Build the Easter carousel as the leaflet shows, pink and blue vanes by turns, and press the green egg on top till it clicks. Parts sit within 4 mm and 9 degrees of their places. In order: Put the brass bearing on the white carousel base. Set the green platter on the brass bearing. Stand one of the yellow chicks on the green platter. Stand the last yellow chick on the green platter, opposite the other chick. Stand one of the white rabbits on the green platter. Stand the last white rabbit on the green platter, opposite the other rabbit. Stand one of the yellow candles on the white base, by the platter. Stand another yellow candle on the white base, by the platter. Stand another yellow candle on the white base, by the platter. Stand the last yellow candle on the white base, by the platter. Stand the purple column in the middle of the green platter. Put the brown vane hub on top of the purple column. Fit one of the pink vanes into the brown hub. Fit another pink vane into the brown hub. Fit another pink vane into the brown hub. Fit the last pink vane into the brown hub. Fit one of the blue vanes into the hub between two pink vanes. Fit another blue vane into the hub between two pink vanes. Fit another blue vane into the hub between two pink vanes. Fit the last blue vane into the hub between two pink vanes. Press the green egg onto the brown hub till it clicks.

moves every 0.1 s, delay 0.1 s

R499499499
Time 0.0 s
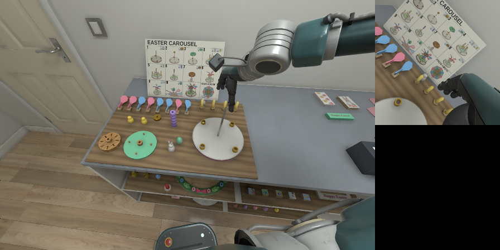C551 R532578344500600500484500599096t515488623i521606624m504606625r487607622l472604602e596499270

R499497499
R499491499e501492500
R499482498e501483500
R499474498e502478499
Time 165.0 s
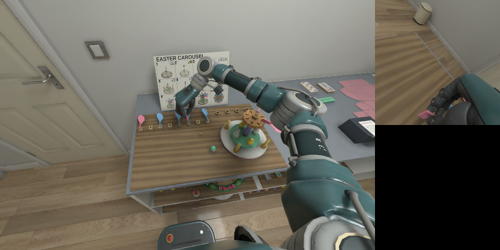C552 R501618359498600502412499452000t515539625i524553626m506554626r490541559l478541553e576570313

R561480492499488501500e527491486
R560479492499487500500e524489486
R560479493499487500500e521488487
R560479493499488500500
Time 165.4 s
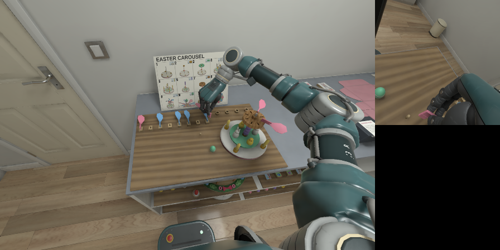C552 R529609356496600500423497436000t515539625i524553626m506554626r490542558l478542552e591565305

R560480493499488500500
R560480492499488500500
R552486493500489500500
R538495495500492500500
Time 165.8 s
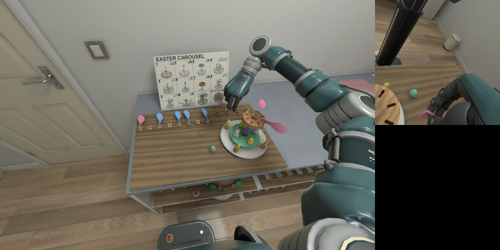C552 R551602354495600499434496425000t515539625i524553626m506554626r490542558l478542552e596562301

R522502496499495500500
R509502498
R501501499500499499500
hold
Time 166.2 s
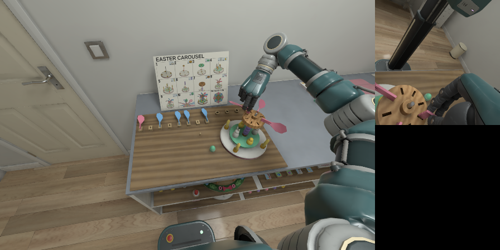C552 R562601352495600498440495420000t515539625i524553626m506554626r490542558l478542552e599562299

hold
R499499498
hold
R499501498500501501500
R498502498500502503500
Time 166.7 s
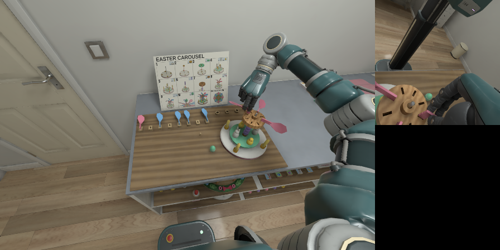C552 R562601352495600498440496420000t515539625i524553626m506554626r490542558l478542552e599562299

R498504498
R499505499
R499504499
R499503498t502509497r500501499
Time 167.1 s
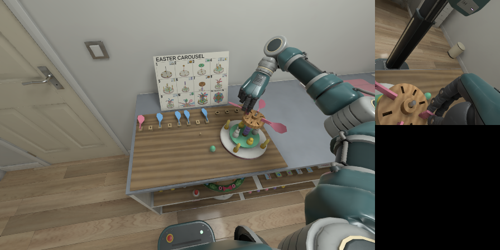C552 R562603352493600498439494421000t515539625i524553626m506554626r490542558l478542552e599563298

R499503498e500498500
R499504498
R499504499
R499505499
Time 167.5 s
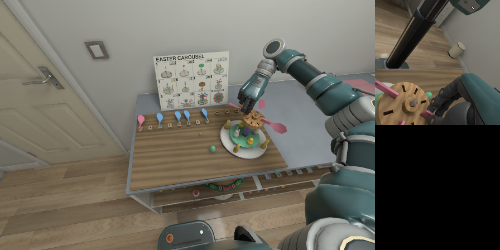C552 R562605352493600498439494421000t516539625i524553626m506554626r490543557l478542552e599563298

R499503499
hold
hold
R500499500500505500500
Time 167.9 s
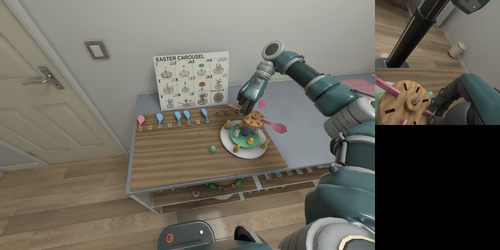C552 R562606352493600498439494421000t516539625i524553626m506554626r490543557l478542552e599563298

R502499501500513500500
R506499503500523500500
R508499505501532500500
R510499504501537500500
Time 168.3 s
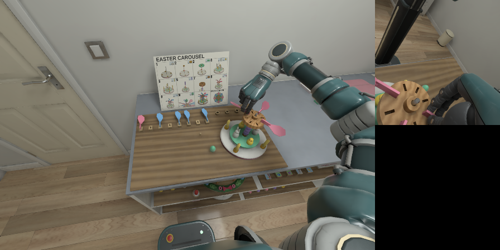C552 R564606354493600500422494438000t516539625i524553626m506554626r490543557l478542552e602563295

R511499503500539500500
R512499502500540500500e523494468
R512499500500540500500e523491464
R512499497501539500500
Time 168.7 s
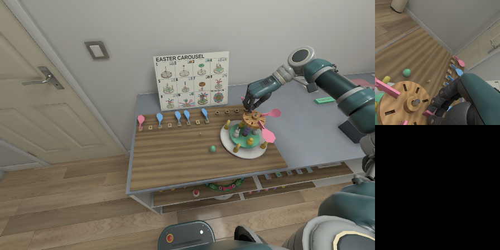C552 R569606356494600504400495496000t516539625i524553626m506554626r490543557l478542552e613561280

R512499496501539500500
R511499494501540500500
R510500492500540500500
R509500490500540500500
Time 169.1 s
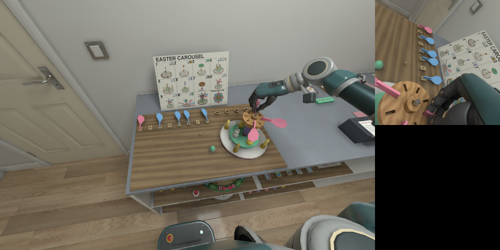C552 R574606355498600507414495550000t515539625i524553626m506554626r490543557l478542552e620557264

R508500489500539500500
R506500487501539500500
R504500487500539500500
R502500486500538500500
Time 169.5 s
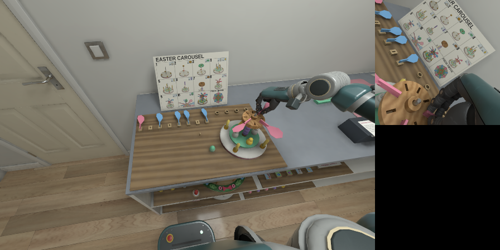C552 R578606351502600507454494589000t515539625i524553626m506554626r490543557l478542552e623553252

R500500487500534500500
R498499490501526500500t504510497
R498499494501517500500
R497500496500508500500
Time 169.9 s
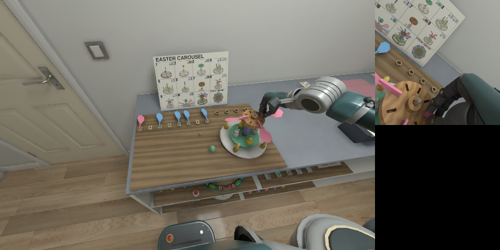C552 R579606348504600507491493599000t516539625i524553626m506554626r490543557l478542552e623552250

R497500498
hold
hold
Rt502507498i499496499m500496498
Rt501502500i500499500m500499500
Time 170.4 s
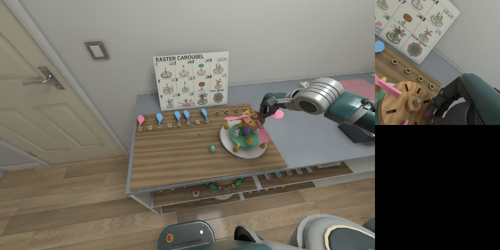C552 R579606347504600507493494600000t516539625i524553626m506554626r490543557l478542552e623552250

Rt500499500i500501500m500501500
Rt500499500m500502500
Rt500499500i500502500m500502500
Rt500498500i500503500m500503500
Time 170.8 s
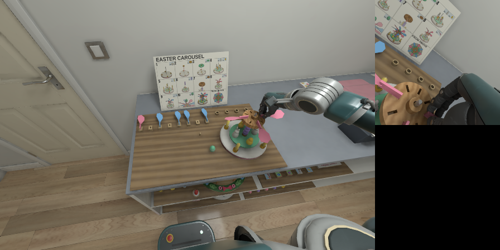C552 R579606347504600507493494600003t515537625i524554626m507555626r490543557l478542552e624552250

Rt500495500i500507500m500505500r500499501l500499501
Rt500495499i500507499m500506499r500498504l501498503
Rr500499504l500499502
Rm500502500l501498503
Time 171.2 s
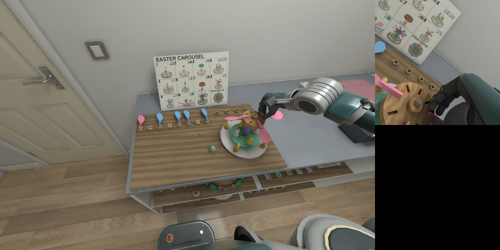C552 R579606347504600506493494600012t515533625i524560626m507560625r490541559l478540554e624552250

R499497499r500500502l501498503
R499489498r500500502
R496481499500499499500r500500502l500500502
R482477500500494500500r500500502
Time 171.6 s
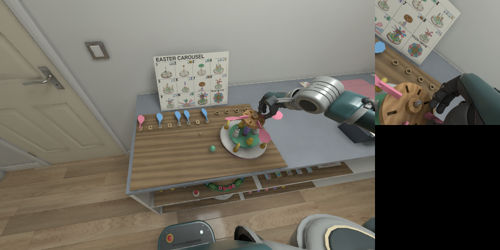C552 R579604347504600506493494600016t515531624i524563625m507562625r490541563l479538557e624552250

R465478503500489500500r500500502
R449486505499484500500l500501501
R438493507499480500500r500499502
R433497507499478500500
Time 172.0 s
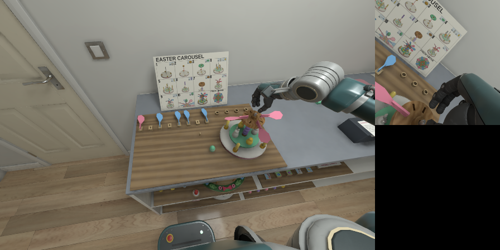C552 R563597349503600506475495597016t515531624i524563625m507562625r490541565l479539559e621556262

R432498506499478501500e484510545
R433498506499478501500e479506547
R433498506499478500500
R433501506499478500500
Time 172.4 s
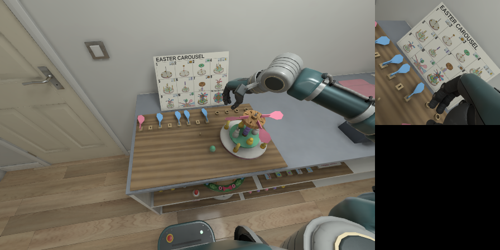C552 R536595352501600505446496584016t515531624i524563625m507562625r490540566l479539559e612559283

R433503506499478501500
R434508506499478500500
R434513505500479500500
R436519505500479500500
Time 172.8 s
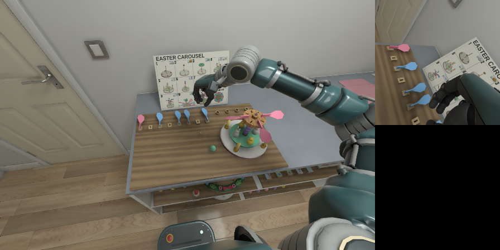C552 R512596354500600503425498566016t515531624i524563625m507562625r490540566l479539559e601562297

R438523505500480500500
R439527506499480500500e452514528
R440529505499480500500e449513525
R440530505500481500500
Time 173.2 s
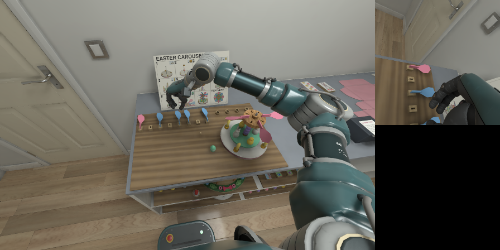C552 R483608357499600502407499537016t515531624i524563625m507562625r490540566l479539559e576570314

R441531505500481500500
R441530505500481500500
R441530506500481500500
R441530506500481500500
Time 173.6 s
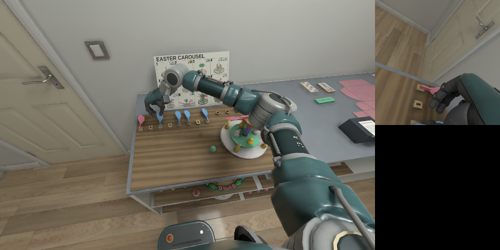C552 R458621360500600500401500510016t515531624i524563625m507562625r490540566l479539559e550577320

R444530505500482500500
R458528503501486500500
R474526501501491500500
R490516501
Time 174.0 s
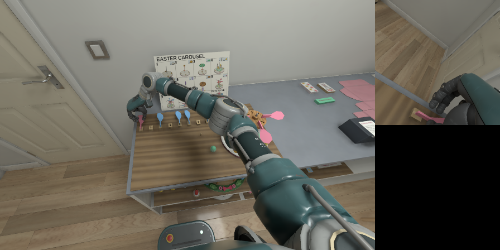C552 R439633362500600500401500487016t515531624i524563625m507562625r490540566l479539559e525581317

hold
hold
hold
R500500498500500500500
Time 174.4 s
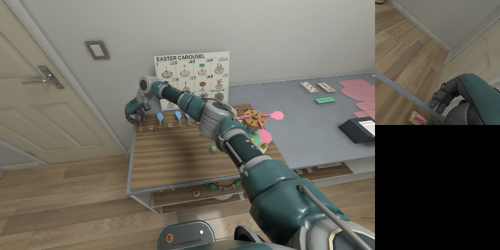C552 R437636363500600500401500485016t515531624i524563625m507562625r490540566l479539559e522581317

hold
R500504499
R500512499500499500500e493500498
R499518498e491500498
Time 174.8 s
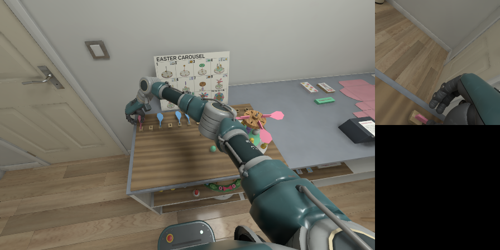C552 R437639363500600500401500485016t515531624i524563625m507562625r490540566l479539559e522582316

R499518499e492499498
R500513499e493500499
R500506499
R500501498
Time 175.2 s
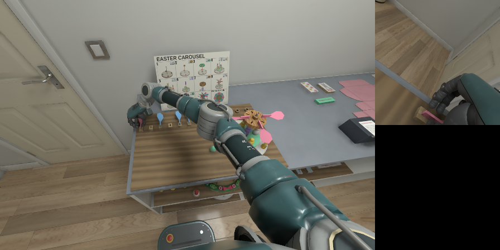C552 R437644363500600500401500484016t515531624i524563625m507562625r490540566l479539559e520581316

hold
hold
hold
Rt500502500i499498500m500497500
Rt500504500i499496500m500495500
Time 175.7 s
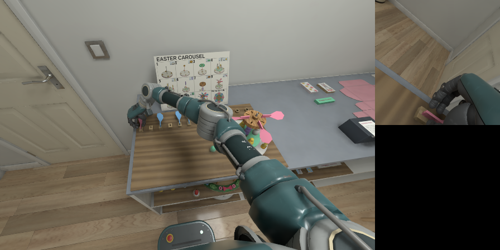C552 R437644363500600500401500484015t515532624i524562625m507562625r490540566l479539559e520582316

Ri500496500m500495500
Rt500504500i500496500m500495500
Rt499504500i500496500m500495500
Ri500495500m500494500
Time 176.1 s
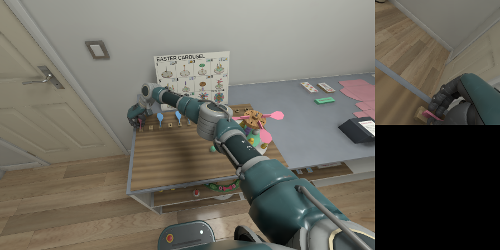C552 R437644363500600500401500484004t515537624i524557625m507555626r490540566l479539559e520582316

Rt500504500i500495500
Rt500499500i500495500m499500499
Rt500504498i500499499m499497498r500500499
Rt501509497i499499499m499495498r500500497l500500498
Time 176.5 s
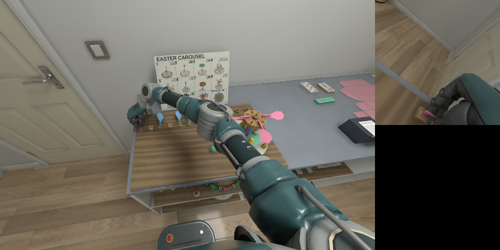C552 R437644363500600500401500484002t515536625i524553626m506553625r490540566l479539559e520582316

R500498498l501500497
R500490498t501508498i499498499r500500497
R503482498t500507498m500496498r500500497l501501498
R514473498r500500497l500500498
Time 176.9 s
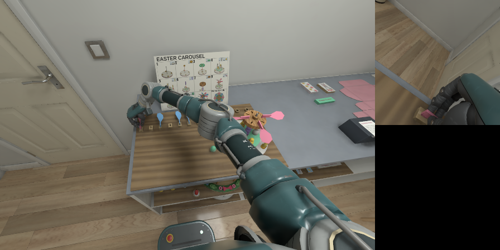C552 R437641362500600500401500484000t515538624i523554625m506552626r491540562l479540556e522580317

R530470498r500500497l500500498
R547472498500500501500
R558478497r499501498l500501498e562492504
R563481497e562492499
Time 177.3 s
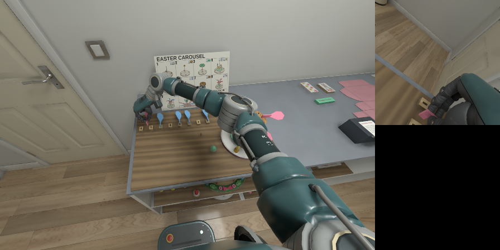C552 R454630362499600501401499484000t515538624i523554625m506552626r490540559l479540554e544577320

R563481496e559492494
R562481496500501500500r500501499l500501499e556493490
R562481496e553493486
R563481497499500501500e550493483
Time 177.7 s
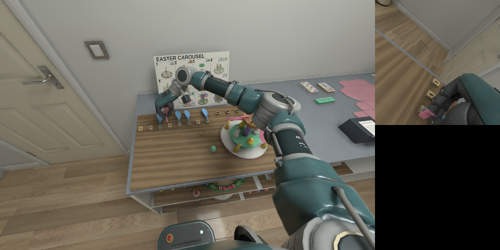C552 R480622361499600502401499485000t515538624i523554625m506552626r490541558l478541552e568573316

R563481497r500501499e546493481
R563482497e544493478
R562481496500500500500e541491477
R562481496e538489476
